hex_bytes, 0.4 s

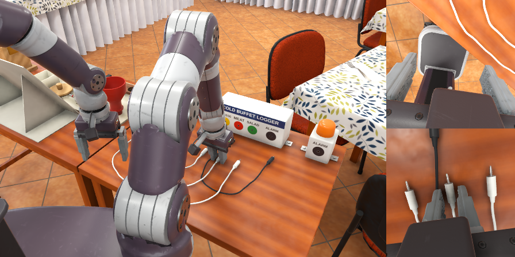R 67 657 747, 14 97 21, 85 -1 -53, 22. L -243 550 640, 0 100 0, 100 0 -4, 94. Base. Camera 674, -1 59 81, 100 2 0

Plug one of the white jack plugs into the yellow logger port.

7F88017E5800800800C41800800800800800800000800800800
